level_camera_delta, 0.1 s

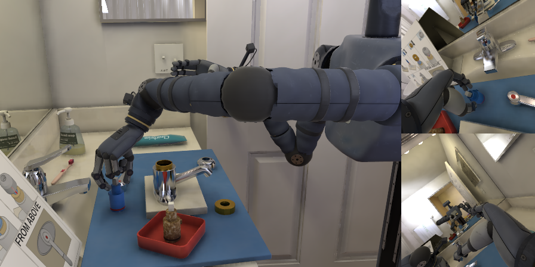R -32 163 1097, -60 5 -80, -77 -30 56, 96, tips 15 -12 123, 21 106 124, 4 106 125, -13 107 122, -28 104 102. L -200 368 786, 1 100 0, 81 -1 59, 33, tips 15 -22 125, 23 -70 126, 6 -71 125, -10 -40 66, -22 -39 59. Base. Camera 453, 0 31 95, 100 1 0

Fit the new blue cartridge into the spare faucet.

R500500500 L500508500500500500491t500495500i500506500m500505500r500500500l500500500
